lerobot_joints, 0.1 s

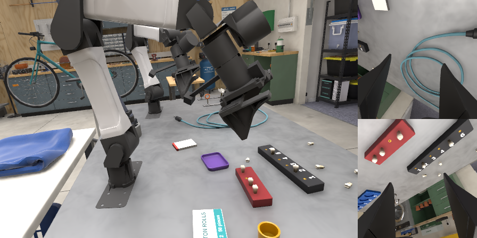R joints -6 -11 114 47 89 17, 368 -317 138, 51 -4 -86, 35 92 16, 75. L joints 43 -22 124 48 83 52, 219 78 134, 27 -42 -87, -6 89 -45, 75. Camera 257 -786 326, -7 94 -32, 100 4 -9
{"right_j1.pos": -6.2, "right_j2.pos": -11.2, "right_j3.pos": 113.6, "right_j4.pos": 47.1, "right_j5.pos": 89.0, "right_j6.pos": 17.2, "right_grip.pos": 100, "left_j1.pos": 42.9, "left_j2.pos": -21.6, "left_j3.pos": 124.0, "left_j4.pos": 48.5, "left_j5.pos": 83.2, "left_j6.pos": 51.7, "left_grip.pos": 100}

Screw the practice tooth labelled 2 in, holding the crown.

{"done": true}
